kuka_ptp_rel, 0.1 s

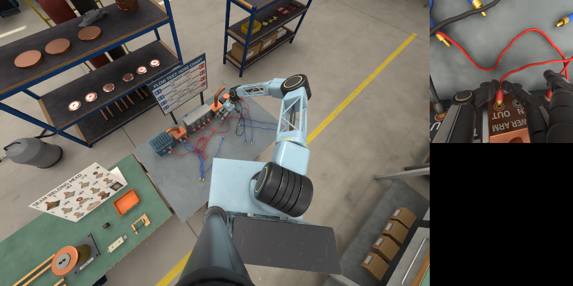R joints 20 94 48 75 -64 44 -95, 749 178 60, -11 21 -97, -71 67 23, 1, tips 0 -15 177, 30 94 176, 0 10 179, -30 94 176. Torso joints 904. Base. Head 5 68. Camera -3 209 1180, 38 4 -92, 10 -100 0

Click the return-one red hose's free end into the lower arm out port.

PTP_REL {A1 -0.20, A2 0.09, A3 0.11, A4 -0.37, A5 0.14, A6 0.16, A7 -0.14}
GRIP(0.0)
